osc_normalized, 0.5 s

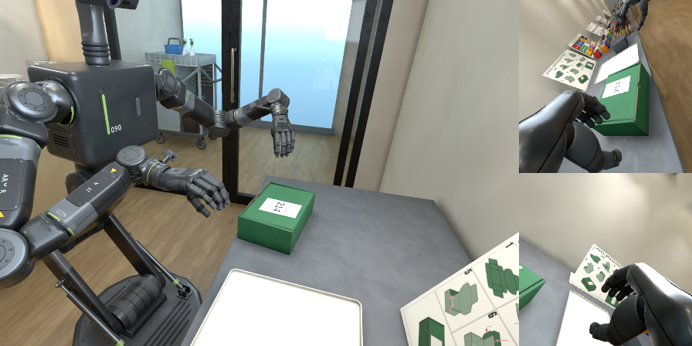R 437 -110 181, 67 3 -74, 74 4 67, 50, tips 15 15 125, 21 79 125, 4 79 125, -12 80 122, -27 81 110. L 441 331 167, 13 -23 -97, -46 85 -26, 50, tips 15 -14 125, 21 -79 126, 4 -79 125, -13 -80 122, -28 -82 109. Base. Camera 745 -619 557, -33 84 -43, 92 39 5

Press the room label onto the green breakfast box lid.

[0.000, 0.000, 0.000, 0.000, 0.000, 0.000, -0.03, 0.000, 0.000, 0.000, 0.000, 0.000, 0.000, 0.000, 0.000, 0.000, 0.000, 0.000, 0.000, 0.000, 0.000, 0.000, 0.007, -0.005, 0.000, 0.000, 0.000, 0.000, -0.05, 0.000, 0.000, 0.000, 0.000, 0.000, 0.000, 0.000, 0.000, 0.000, 0.000, 0.000, 0.000, 0.000, 0.000, 0.000, 0.000, 0.000, 0.000]
